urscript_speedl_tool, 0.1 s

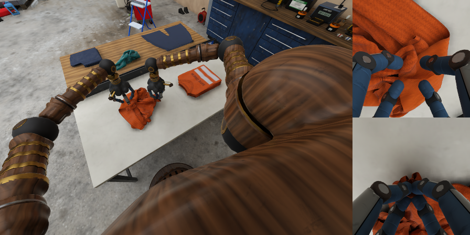R -140 731 600, 0 100 0, -83 0 -56, 4, tips 0 -10 179, 12 0 179, -1 14 179, -15 2 179. L -375 711 555, 0 100 0, -83 0 -56, 45, tips 0 33 179, 32 0 179, 0 -32 179, -32 0 179. Base. Head -34 60. Camera 838, 0 87 49, 100 0 0

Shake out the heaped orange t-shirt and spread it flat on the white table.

speedl(in_tool([0.000, 0.000, 0.000, 0.00, 0.00, 0.00]), a=5) # right
rq_move(255) # right
set_thumb([0.000, 0.000, 0.000]) # right
set_index([0.000, 0.000, 0.000]) # right
set_middle([0.000, 0.000, 0.000]) # right
set_ring([0.000, 0.000, 0.000]) # right
speedl(in_tool([0.000, -0.001, 0.120, 0.00, 0.00, 0.00]), a=5) # left
rq_move(196) # left
set_thumb([0.000, 0.000, 0.000]) # left
set_index([0.000, 0.000, 0.000]) # left
set_middle([0.000, 0.000, 0.000]) # left
set_ring([0.000, 0.000, 0.000]) # left
set_base([0.000, 0.000, 0.00])
set_head([0.00, 0.00])
